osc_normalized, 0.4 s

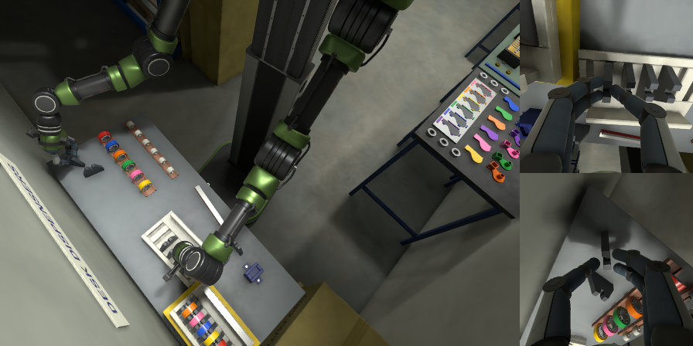R 585 -441 913, 0 0 -100, -91 -41 0, 18, tips 0 -18 145, 12 17 146, -12 17 146. L 655 142 928, 4 0 -100, -20 -98 -1, 7, tips 0 13 145, 12 -11 146, -12 -11 147. Base. Camera 740 271 1916, -45 -10 -89, -51 84 17

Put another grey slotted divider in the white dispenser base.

[-0.002, 0.000, -0.042, 0.000, 0.000, 0.000, 0.72, 0.000, 0.000, 0.000, 0.000, 0.000, 0.000, 0.000, 0.000, 0.000, 0.001, -0.002, -0.042, -0.029, -0.154, 0.000, 1.00, 0.000, 0.000, 0.000, 0.000, 0.000, 0.000, 0.000, 0.000, 0.000, 0.000, 0.000, 0.000]
